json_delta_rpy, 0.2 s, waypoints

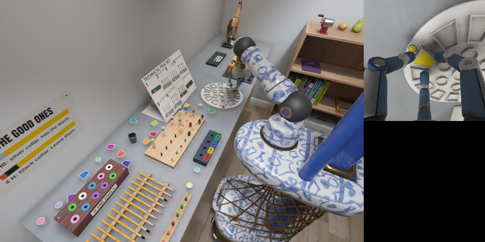R 375 -469 48, 1 0 -100, 59 81 1, 37, tips 0 -26 146, 23 14 146, -23 14 146. Base. Camera 178 704 822, 33 -63 -70, -88 -47 2

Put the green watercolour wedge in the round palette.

{"arm": {"position": {"x": 6.4, "y": 34.9, "z": 20.7}, "rotation": {"roll": 0.0, "pitch": 0.0, "yaw": -6.0}, "index": {"index_x": -0.3, "index_y": 0.4, "index_z": 0.0}, "middle": {"middle_x": 0.3, "middle_y": 0.4, "middle_z": 0.0}}, "base": {"forward": -0.1, "left": 0.0, "turn_left": 0.0}}
